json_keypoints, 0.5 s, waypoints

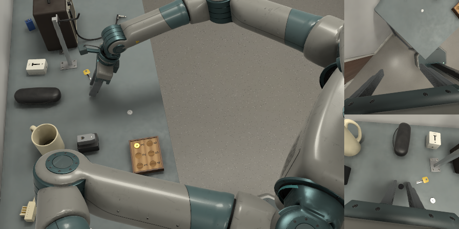R 812 -82 841, 36 22 -91, 52 -86 0, 34. L 229 531 1098, 0 0 -100, 0 -100 0, 128. Base. Camera 178 484 1909, 27 -47 -84, -88 -47 -1
{"right": {"points": [768.1, -108.5, 950.2, 797.6, -59.1, 841.5, 825.7, -105.5, 841.5]}, "left": {"points": [229.1, 531.1, 1217.9, 228.8, 456.9, 1098.0, 228.9, 604.9, 1097.8]}, "base": [0.0, 0.0, 0.000]}

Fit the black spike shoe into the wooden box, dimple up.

{"right": {"points": [768.7, -108.0, 943.5, 798.3, -58.5, 834.8, 826.4, -105.0, 834.9]}, "left": {"points": [228.9, 531.0, 1217.9, 228.8, 456.9, 1098.0, 228.8, 604.9, 1097.8]}, "base": [-0.1, 0.1, 0.000]}
